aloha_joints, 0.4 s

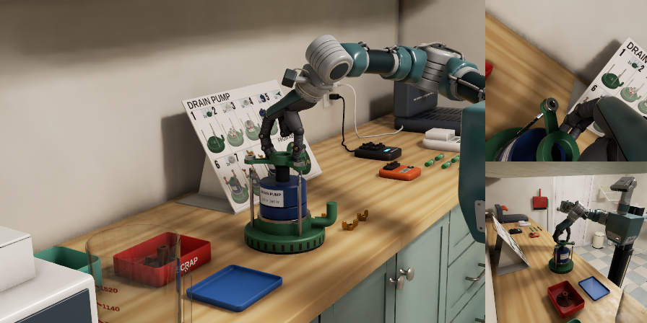R joints 103 32 -85 110 68 -91 79, 536 -12 192, -1 0 -100, 100 -4 -1, 48, tips 15 16 124, 24 79 125, 6 79 125, -10 43 56, -22 42 51. Torso joints 652. Camera -275 1090 523, 62 -74 -25, -77 -63 -3
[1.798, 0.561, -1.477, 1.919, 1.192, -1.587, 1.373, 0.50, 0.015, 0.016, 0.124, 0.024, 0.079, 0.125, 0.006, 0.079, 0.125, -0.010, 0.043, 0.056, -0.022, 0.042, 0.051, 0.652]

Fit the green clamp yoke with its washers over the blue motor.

[1.782, 0.562, -1.486, 1.928, 1.174, -1.584, 1.391, 0.34, 0.017, 0.041, 0.119, 0.023, 0.064, 0.123, 0.006, 0.066, 0.122, -0.010, 0.043, 0.056, -0.022, 0.042, 0.051, 0.652]
